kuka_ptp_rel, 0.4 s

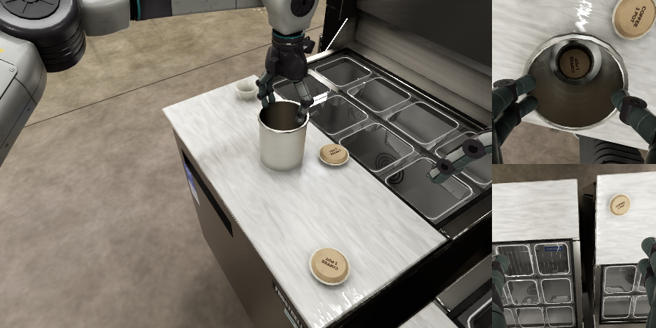R joints 140 10 -105 72 132 -98 -31, 580 -19 366, 0 0 -100, 0 100 0, 126, tips 0 -75 146, 12 74 147, -12 74 147. L joints -48 138 38 58 -56 82 -75, 661 430 163, -1 2 -100, 23 -97 -2, 74, tips 0 46 145, 12 -45 146, -12 -45 146. Torso joints 241. Camera 320 -30 599, 31 61 -73, 86 -51 -5

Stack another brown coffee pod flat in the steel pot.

L: PTP_REL {A1 4.98, A2 1.35, A3 0.09, A4 10.56, A5 0.08, A6 -0.99, A7 9.67}
L: GRIP(79.7)
L: SET_thumb({thumb_x 0.0, thumb_y 2.4, thumb_z 0.0})
L: SET_index({index_x 0.0, index_y -2.6, index_z 0.0})
L: SET_middle({middle_x 0.0, middle_y -2.4, middle_z 0.0})
